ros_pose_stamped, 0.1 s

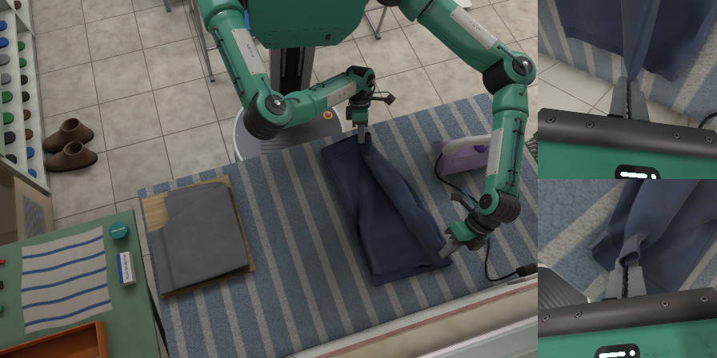R 371 189 875, 53 13 -84, 83 -27 49, 4. L 771 356 921, 36 -38 -85, -9 90 -43, 3. Base. Camera 973 -144 2037, -38 2 -93, 6 100 -1
right_pose: {position: {x: 0.3713, y: 0.1887, z: 0.8747}, orientation: {x: 0.752, y: 0.594, z: 0.260, w: 0.121}}
right_gripper: {position: 0.0039}
left_pose: {position: {x: 0.7712, y: 0.3563, z: 0.9209}, orientation: {x: -0.084, y: 0.959, z: -0.212, w: 0.167}}
left_gripper: {position: 0.0029}
base: {forward: 0.0000, left: 0.0000, turn_left: 0.000}

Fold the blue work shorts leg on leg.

right_pose: {position: {x: 0.3693, y: 0.1923, z: 0.8678}, orientation: {x: 0.712, y: 0.645, z: 0.243, w: 0.133}}
right_gripper: {position: 0.0055}
left_pose: {position: {x: 0.7703, y: 0.3650, z: 0.9027}, orientation: {x: -0.078, y: 0.954, z: -0.235, w: 0.167}}
left_gripper: {position: 0.0054}
